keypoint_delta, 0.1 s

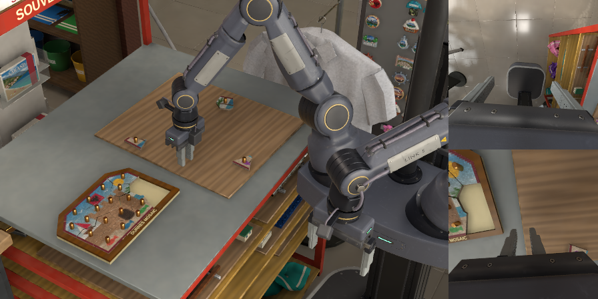R -124 1204 1435, -5 100 3, 61 0 79, 23. L 217 1045 935, 0 100 0, -78 0 62, 110. Base. Camera 1281, -1 63 77, 100 1 0

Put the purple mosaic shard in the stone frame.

R530500511500500503511500493 L500500500500500500500500500 B500500500
